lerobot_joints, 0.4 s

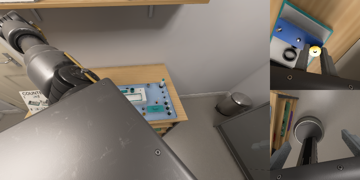R joints 125 33 -105 130 -74 25 -173, 408 -206 393, 0 0 -100, 0 -100 0, 110. L joints 50 105 -125 90 -16 10 -115, 46 724 66, 0 0 -100, -23 -97 0, 24. Torso joints 896. Base. Head 52 54. Camera 96 58 732, 37 46 -81, 78 -62 0
{"right_j1.pos": 125.0, "right_j2.pos": 32.6, "right_j3.pos": -105.3, "right_j4.pos": 130.3, "right_j5.pos": -74.0, "right_j6.pos": 24.9, "right_j7.pos": -172.6, "right_grip.pos": 100, "left_j1.pos": 50.0, "left_j2.pos": 105.3, "left_j3.pos": -125.1, "left_j4.pos": 90.0, "left_j5.pos": -15.9, "left_j6.pos": 9.9, "left_j7.pos": -115.3, "left_grip.pos": 22, "t1.pos": 895.7, "forward.pos": 0.0, "left.pos": 0.0, "turn_left.pos": 0.0, "pan.pos": 51.5, "tilt.pos": 53.9}

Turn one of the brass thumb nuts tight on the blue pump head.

{"right_j1.pos": 125.0, "right_j2.pos": 32.5, "right_j3.pos": -105.3, "right_j4.pos": 130.4, "right_j5.pos": -73.9, "right_j6.pos": 24.8, "right_j7.pos": -172.5, "right_grip.pos": 100, "left_j1.pos": 44.5, "left_j2.pos": 104.2, "left_j3.pos": -122.6, "left_j4.pos": 90.0, "left_j5.pos": -12.8, "left_j6.pos": 10.3, "left_j7.pos": -146.9, "left_grip.pos": 13, "t1.pos": 896.0, "forward.pos": 0.1, "left.pos": 0.0, "turn_left.pos": 0.0, "pan.pos": 51.4, "tilt.pos": 53.9}
